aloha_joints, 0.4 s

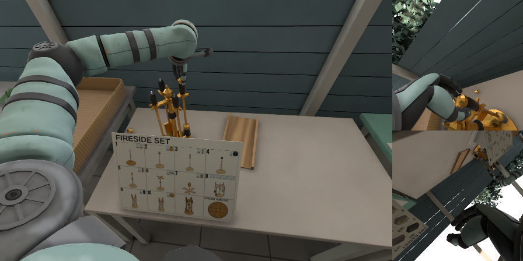R joints -19 65 9 113 -20 13 -14, 460 -438 317, 97 -26 -2, 26 96 -5, 16, tips 13 25 105, 20 54 105, 6 53 105. L joints 76 73 -69 89 90 -104 123, 567 417 334, 0 0 -100, -56 -83 0, 33, tips 13 -16 104, 20 -62 105, 5 -62 105. Torso joints 290. Base. Head 32 44. Camera 101 43 701, 56 38 -73, 53 -85 -4
[1.331, 1.282, -1.201, 1.550, 1.574, -1.814, 2.148, 0.41, 0.013, -0.016, 0.104, 0.020, -0.062, 0.105, 0.005, -0.062, 0.105, -0.324, 1.132, 0.163, 1.965, -0.357, 0.221, -0.250, 0.20, 0.013, 0.025, 0.105, 0.020, 0.054, 0.105, 0.006, 0.053, 0.105, 0.290, 0.000, 0.000, 0.000, 0.559, 0.760]

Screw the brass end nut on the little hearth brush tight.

[1.353, 1.258, -1.219, 1.525, 1.606, -1.878, 2.228, 0.37, 0.013, -0.019, 0.104, 0.020, -0.059, 0.105, 0.005, -0.060, 0.105, -0.323, 1.132, 0.162, 1.963, -0.357, 0.222, -0.250, 0.20, 0.013, 0.025, 0.105, 0.020, 0.054, 0.105, 0.006, 0.054, 0.105, 0.290, 0.000, 0.000, 0.000, 0.557, 0.760]
